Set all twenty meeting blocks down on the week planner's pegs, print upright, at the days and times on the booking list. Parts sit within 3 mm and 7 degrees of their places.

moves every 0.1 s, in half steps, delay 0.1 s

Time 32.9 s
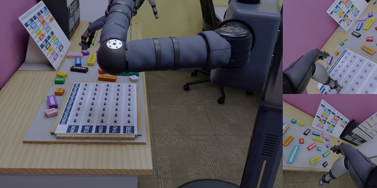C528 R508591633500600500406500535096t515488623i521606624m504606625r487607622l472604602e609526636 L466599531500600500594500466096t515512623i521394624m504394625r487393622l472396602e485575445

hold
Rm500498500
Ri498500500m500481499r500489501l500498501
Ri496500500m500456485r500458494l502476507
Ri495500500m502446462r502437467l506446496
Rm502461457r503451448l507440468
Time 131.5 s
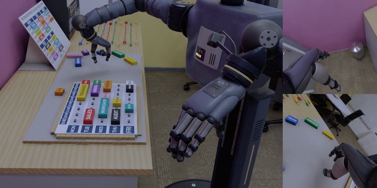C528 R456641612500600499585500553029t515516624i515576625m506544574r490540566l479539560e504572622 L531591375500600500588500548096t515512623i521394624m504394625r487393622l472396602e626570373

R479500636503478501500
R478500634503480501500e514504506 Le500498500
R478502634503480501500
R478506634501478502500
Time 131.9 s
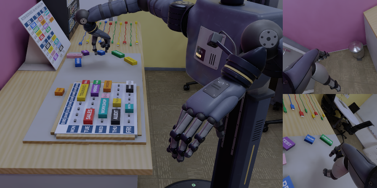C528 R452641642501600499575500566029t515516624i515577625m506544574r490540566l479539560e509572624 L531591375500600500588500548096t515512623i521394624m504394625r487393622l472396602e626570373

R478512630503478501500
R482518606504482503500
R488520573504488503500
R492512538503494501500
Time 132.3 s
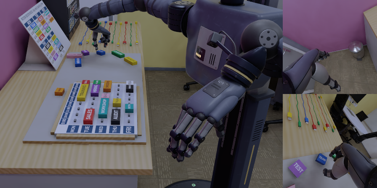C528 R449644667500600499566500575029t515516624i515577625m506544574r490540566l479539560e506572623 L530591376500600500588500548096t515512623i521394624m504394625r487393622l472396602e627570373

R495504512
hold
hold
R500516500
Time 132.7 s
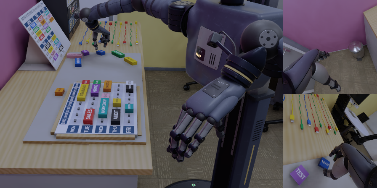C528 R448645670500600500564500576029t515516624i515577625m506544574r490540566l479539560e503572621 L531591375500600500588500548096t515512623i521394624m504394625r487393622l472396602e627570373

R500530500
R498532501
R500524500
R500512500
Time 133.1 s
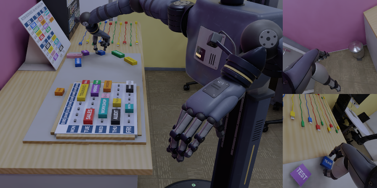C528 R448651670500600500564500576029t515516624i515577625m506544574r490540566l479539560e501573620 L530591375500600500588500548096t515512623i521394624m504394625r487393622l472396602e626570373

hold
hold
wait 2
Rt500504500i500496500
Rt500512500i500488500
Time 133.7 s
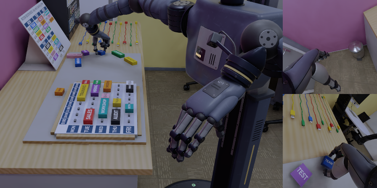C528 R448652670500600500564500576029t515516624i515577625m506544574r490540566l479539560e500573620 L530591375500600500588500548096t515512623i521394624m504394625r487393622l472396602e626570373

Rt500512500i500488500
Rt501502500i501497500
Rt501506498i501494498m500500499r500500498l500501499
Rt501511497i502489497m500500497r500500497l501500497
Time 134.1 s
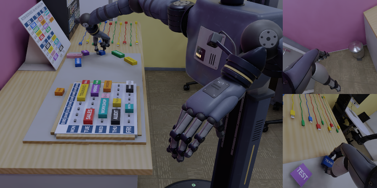C528 R448652670500600500564500576017t515524624i515569626m506544574r490540566l479539560e500573620 L531591375500600500588500548096t515512623i521394624m504394625r487393622l472396602e626570373

R500496500t501513497i502488497r500500497l501500497
R500476500t501513497i502487497m500500497r500500497l501500497
R500458496500498500500m500500497r500500497
R502464477500492500500t501513497m500500497r500500497l500500498
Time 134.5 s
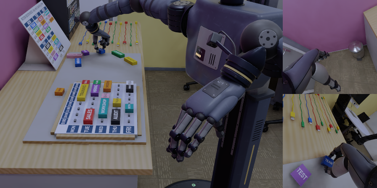C528 R448648670500600500564500577015t515526624i516568625m506544570r490540562l479539556e501573620 L530591375500600500588500548096t515512623i521394624m504394625r487393622l472396602e626570373

R502480454500484500500m500500497r500500497l500500498
R500490421500472500500e552502523 Le500498500
R500496390500462500500m500500497r500501497l500501498e556504523
R501498374498456501500e542502517
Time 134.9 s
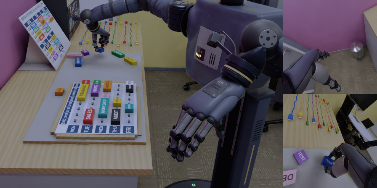C528 R448644657500600500551500586015t515526624i516568625m506544567r490540559l479539554e510572625 L530591376500600500588500548096t515512623i521394624m504394625r487393622l472396602e626570373

R502500371500454500500m500500497l500501498e525498510
R500500372499454498500i501488497m500501498r499501499l500501499e511498504
R500502372497454499500
R499502370497454499500
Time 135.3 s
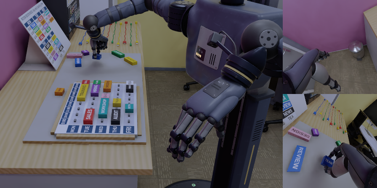C528 R447644628500600501518499598015t515526624i516568625m506545563r490541557l478541551e516572627 L531591375500600500588500548096t515512623i521394624m504394625r487393622l472396602e627570373

R501502369499454498500r500502499l500501499
R502498371499454498500
R500494372497454499500
R500488372499454498500
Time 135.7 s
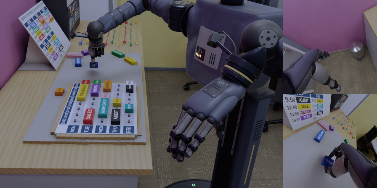C528 R447643600500600501483499598016t515526624i516568625m506545563r490543556l478542551e511571625 L531591375500600500588500548096t515512623i521394624m504394625r487393622l472396602e627570373

R500480372500454500500
R500484372498454501500
R501494374499454498500
R501500374499454498500
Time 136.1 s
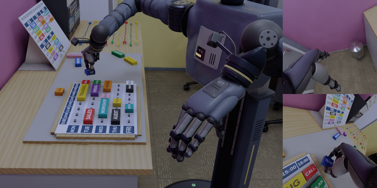C528 R447640571500600500449499586016t515526624i516568625m506545563r490543556l478542551e499572619 L531591375500600500588500548096t515512623i521394624m504394625r487393622l472396602e627570373

R500500372498454501500e424502440
R500500372498454501500e427498432
R498498373500454500500e430500424
R500500372499454498500e436500423
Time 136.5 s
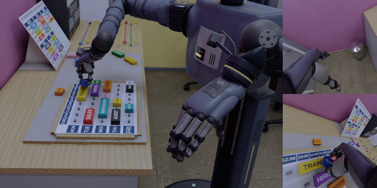C528 R446640543500600500422499563016t515526624i516568625m506545563r490543556l478542551e482573606 L530591375500600500588500548096t515512623i521394624m504394625r487393622l472396602e627570373

R500500372499454498500
R500500372498454501500
R501500374498454501500
R501502374498454501500
